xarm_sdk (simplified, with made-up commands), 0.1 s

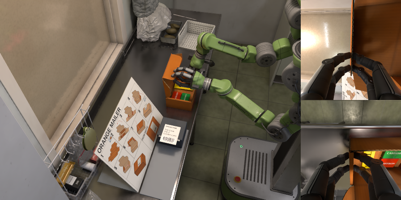R 527 -120 858, 26 1 -97, -3 100 1, 3, tips 19 -8 145, 18 11 146, -18 10 146, -18 -9 146. L 585 37 992, 99 -8 9, 9 0 -100, 0, tips 18 7 145, 18 -5 146, -18 -5 146, -18 7 145. Base. Camera 350 1057 1998, 23 -62 -75, -96 -29 -5
right.set_servo_cartesian([527.4, -120.4, 858.2, 179.6, 15.0, -178.6])
right.set_gripper_position(18)
right.move_thumb(18.7, -8.0, 145.1)
right.move_index(18.4, 10.7, 145.7)
right.move_middle(-18.4, 10.2, 146.0)
right.move_ring(-18.4, -8.6, 146.1)
left.set_servo_cartesian([584.5, 36.9, 992.2, -85.0, 0.5, -94.5])
left.set_gripper_position(0)
left.move_thumb(18.4, 7.2, 145.1)
left.move_index(18.4, -4.7, 145.7)
left.move_middle(-18.4, -4.9, 145.8)
left.move_ring(-18.4, 7.2, 145.4)
base.move(0.0, 0.0, 0.0)

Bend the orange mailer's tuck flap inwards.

right.set_servo_cartesian([527.2, -120.3, 858.6, 179.7, 15.2, -178.4])
right.set_gripper_position(0)
right.move_thumb(18.6, 19.4, 127.6)
right.move_index(18.4, -30.2, 116.4)
right.move_middle(-18.4, -31.2, 115.3)
right.move_ring(-18.4, 31.1, 115.5)
left.set_servo_cartesian([572.3, 38.7, 996.7, -91.7, -0.3, -94.0])
left.move_thumb(18.4, -21.1, 126.5)
left.move_index(18.4, 35.2, 114.1)
left.move_middle(-18.4, 35.5, 114.7)
left.move_ring(-18.4, -31.2, 116.6)
base.move(0.1, 0.1, 0.0)
